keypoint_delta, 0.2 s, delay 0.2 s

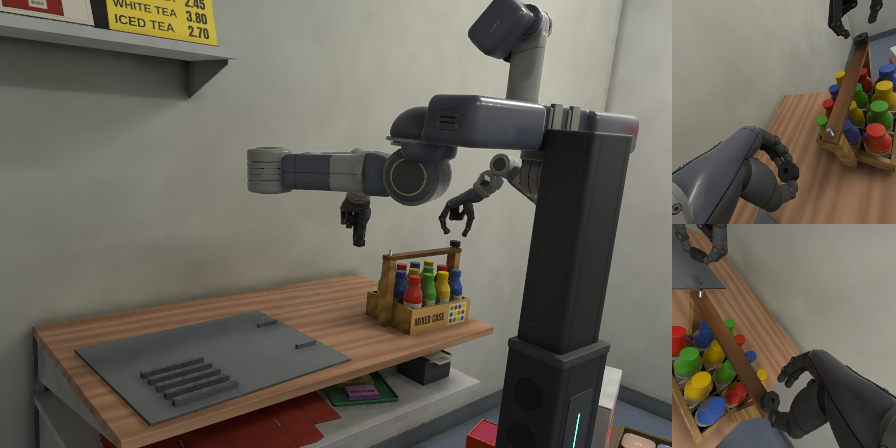R 384 311 1669, 0 100 0, -88 0 47, 38, tips 15 21 124, 24 73 125, 7 73 125, -9 40 66, -21 39 60. L 86 319 1476, 0 100 0, 1 0 -100, 23, tips 15 -26 124, 24 -65 125, 6 -64 125, -10 -42 56, -22 -42 51. Base. Camera 564, 1 19 98, 100 -8 0

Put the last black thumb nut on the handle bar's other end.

R500500500505500498497500502t500500500i500499500m500499500r500500499l500500499 L578468532497501516504501485t501487497i499507498m499506498r500500500l501501501 B500500500
